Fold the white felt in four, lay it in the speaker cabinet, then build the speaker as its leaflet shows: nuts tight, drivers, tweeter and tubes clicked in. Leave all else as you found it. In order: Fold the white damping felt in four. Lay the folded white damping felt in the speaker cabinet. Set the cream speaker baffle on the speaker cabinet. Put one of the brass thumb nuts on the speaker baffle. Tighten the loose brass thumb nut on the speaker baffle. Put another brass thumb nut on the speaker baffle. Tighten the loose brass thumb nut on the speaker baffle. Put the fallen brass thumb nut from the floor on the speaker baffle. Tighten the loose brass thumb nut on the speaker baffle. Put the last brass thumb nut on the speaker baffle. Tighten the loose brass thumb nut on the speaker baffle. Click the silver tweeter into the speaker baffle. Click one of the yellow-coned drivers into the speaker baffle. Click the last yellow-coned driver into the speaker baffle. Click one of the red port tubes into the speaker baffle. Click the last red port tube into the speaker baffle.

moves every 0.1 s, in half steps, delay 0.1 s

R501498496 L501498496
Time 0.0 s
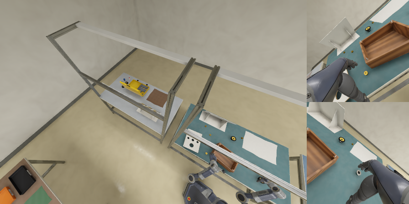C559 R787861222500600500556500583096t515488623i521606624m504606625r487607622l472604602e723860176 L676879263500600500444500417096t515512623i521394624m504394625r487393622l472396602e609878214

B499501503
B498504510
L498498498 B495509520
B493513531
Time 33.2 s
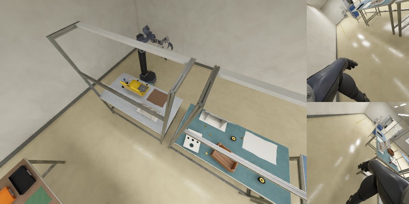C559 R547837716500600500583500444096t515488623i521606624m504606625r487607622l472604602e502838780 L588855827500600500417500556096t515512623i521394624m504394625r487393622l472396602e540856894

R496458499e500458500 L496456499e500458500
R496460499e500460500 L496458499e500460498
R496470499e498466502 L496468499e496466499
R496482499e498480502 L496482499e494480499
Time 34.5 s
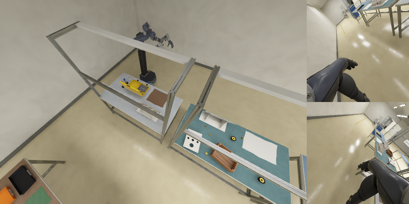C559 R547827716500600499583499444096t515488623i521606624m504606625r487607622l472604602e501826780 L588845827500600500417500556096t515512623i521394624m504394625r487393622l472396602e539845894

R510454481495502485500e504502466
R510442477491502480500e505498462
R510430477490502478500e504498456
R512420478489502473500e504498448
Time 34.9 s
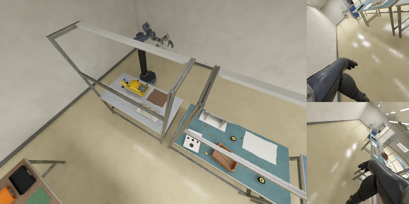C559 R550817712511599495581488443096t515488623i521606624m504606625r487607622l472604602e502826774 L588845827500600500417500556096t515512623i521394624m504394625r487393622l472396602e539845894

R512416480489500473500e501500439
R511412486487498473500e498500433
R510412492484496475500e493500426
R508418499484494477500e489498425
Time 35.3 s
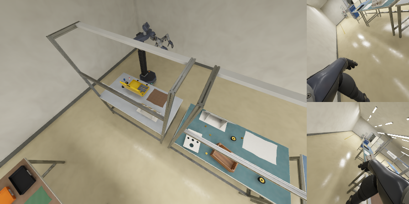C559 R554799707530594486577467445096t515488623i521606624m504606625r487607622l472604602e502826761 L588845827500600500417500556096t515512623i521394624m504394625r487393622l472396602e539845894

R509428506485492481500e483498417
R510442514486490485500e477496414
R509460518488488490500e471496415
R510474524489486494500e467492417
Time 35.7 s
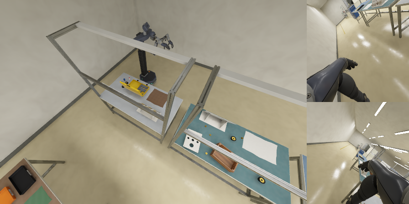C559 R558783709543587477574451454096t515488623i521606624m504606625r487607622l472604602e499825743 L588845827500600500417500556096t515512623i521394624m504394625r487393622l472396602e539845894

R511484530492484499500e462486418
R510500534493484503500e458482421
R508520534497484508500e453480424
R505540529500486512500e450480430
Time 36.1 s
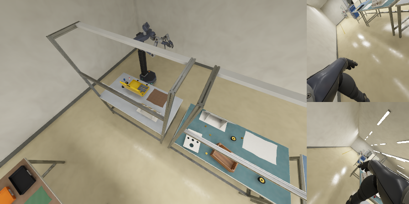C559 R561780715547585475578447466096t515488623i521606624m504606625r487607622l472604602e491822726 L588845827500600500417500556096t515512623i521394624m504394625r487393622l472396602e539845894

R500556520505490517500e447480435
R494570511508492522500e442480439
R485580503512494525500e441480444
R478586498513498527500e444484453
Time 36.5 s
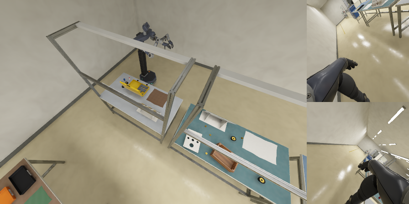C559 R561792720537591480587459472096t515488623i521606624m504606625r487607622l472604602e479818711 L588845827500600500417500556096t515512623i521394624m504394625r487393622l472396602e539845894

R473584493513502527500e450484462
R470582488516506525500e455486469
R468576488516506523500e458486474
R468568488514506521500e463486479
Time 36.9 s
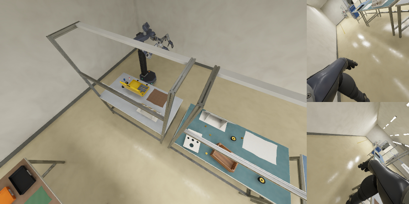C559 R556812719518598489592480467096t515488623i521606624m504606625r487607622l472604602e468814702 L588845827500600500417500556096t515512623i521394624m504394625r487393622l472396602e539845894

R468556488511508518500e465488481
R472544489510508514500e474490487
R479532492508506512500e479492490
R485520495505502507500e492496497
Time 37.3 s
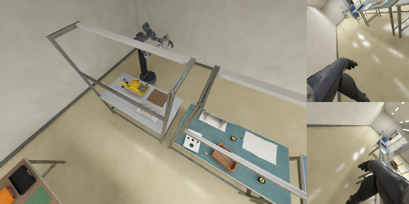C559 R549825717503600498592496461096t515488623i521606624m504606625r487607622l472604602e460812698 L588845827500600500417500556096t515512623i521394624m504394625r487393622l472396602e539845894

Re498500500
hold
R498498502500500500500
hold
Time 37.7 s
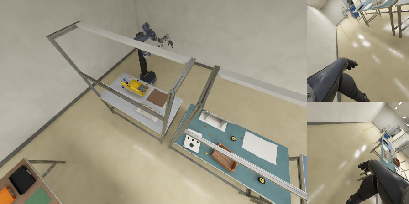C559 R547828716500600500592500460096t515488623i521606624m504606625r487607622l472604602e458811697 L588845827500600500417500556096t515512623i521394624m504394625r487393622l472396602e539845894

hold
hold
hold
R494498499
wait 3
